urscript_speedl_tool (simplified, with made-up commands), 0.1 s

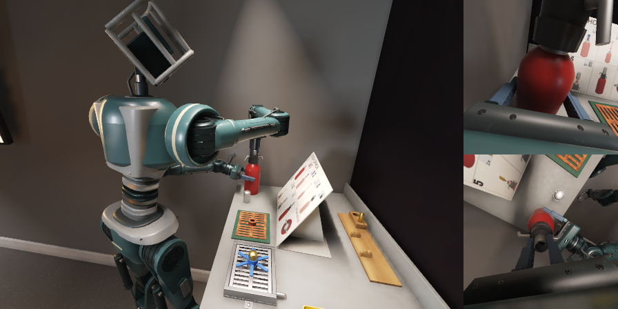R 132 332 1073, 0 100 0, -84 0 -55, 25. L 136 474 1074, 97 18 -16, -17 0 -99, 83. Base. Camera 573, 1 31 95, 100 -4 0

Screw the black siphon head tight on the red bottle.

right: speedl(in_tool([0.000, -0.001, 0.003, -0.01, 0.00, 0.04]), a=5)
right: rq_move(254)
left: speedl(in_tool([0.000, 0.000, 0.000, 0.00, 0.00, 0.00]), a=5)
left: rq_move(86)
set_base([0.000, 0.000, 0.00])
